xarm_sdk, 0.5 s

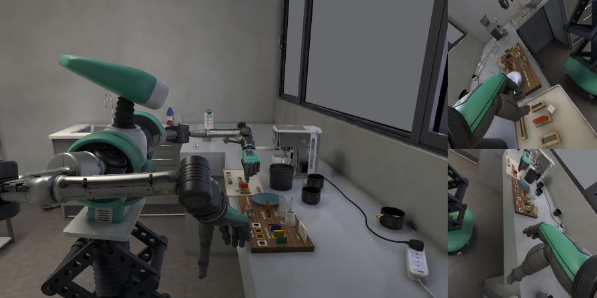R 329 -423 1041, 0 0 -100, 51 86 0, 96, tips 15 -12 123, 21 106 124, 4 106 125, -13 107 122, -28 104 102. L 497 309 927, 1 -8 -100, -3 100 -8, 8, tips 15 -31 124, 15 -63 126, 6 -44 74, -10 -41 66, -21 -39 59. Base. Camera 306 -933 1395, 6 97 -25, 100 -6 1
right.set_servo_cartesian([329.4, -422.6, 1041.2, -179.9, -0.1, 149.6])
right.set_gripper_position(850)
right.move_thumb(15.0, -12.1, 123.1)
right.move_index(21.1, 105.7, 124.2)
right.move_middle(4.0, 106.3, 125.3)
right.move_ring(-12.5, 106.7, 121.6)
right.move_little(-28.1, 104.4, 102.2)
left.set_servo_cartesian([496.7, 309.3, 926.9, -175.6, 0.2, -178.1])
left.set_gripper_position(67)
left.move_thumb(15.2, -31.1, 124.4)
left.move_index(15.4, -63.1, 125.8)
left.move_middle(6.4, -44.0, 74.5)
left.move_ring(-9.7, -40.5, 66.3)
left.move_little(-21.5, -39.2, 59.4)
base.move(0.0, 0.0, 0.0)

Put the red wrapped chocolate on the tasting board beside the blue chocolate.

right.set_servo_cartesian([329.7, -422.9, 1041.3, -179.9, -0.1, 149.6])
right.move_thumb(14.9, -12.0, 123.1)
right.move_index(21.1, 105.6, 124.2)
right.move_ring(-12.6, 106.7, 121.6)
left.set_servo_cartesian([491.9, 346.3, 913.3, -175.8, 0.0, -178.2])
left.move_thumb(15.0, -30.7, 124.4)
left.move_index(15.2, -63.0, 125.7)
left.move_middle(6.4, -44.1, 74.6)
left.move_ring(-9.7, -40.5, 65.9)
left.move_little(-21.3, -39.1, 59.5)
base.move(-0.1, 0.2, 0.0)
